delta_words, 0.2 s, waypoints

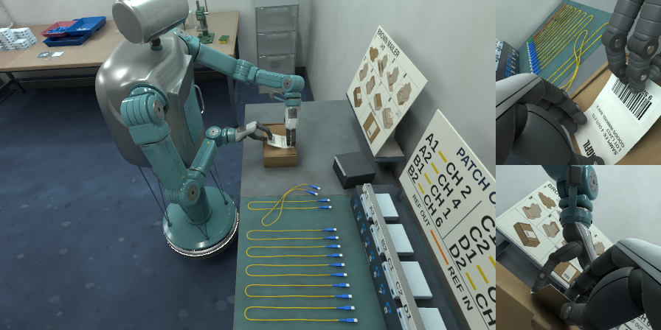R 34 727 830, 82 57 -1, 57 -82 -1, 0, tips 16 38 123, 21 53 125, 4 53 125. L 122 741 828, 0 100 0, 2 0 100, 42, tips 15 -17 124, 21 -73 125, 4 -73 124. Base. Camera 1621, -5 73 68, 100 7 0

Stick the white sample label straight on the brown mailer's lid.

R right 1 tipaway 0t500500500i500499500m500500500 L left 1 down 12 away 2 tipaway 0 close 3t500495500i500499501m501498501 B500500500
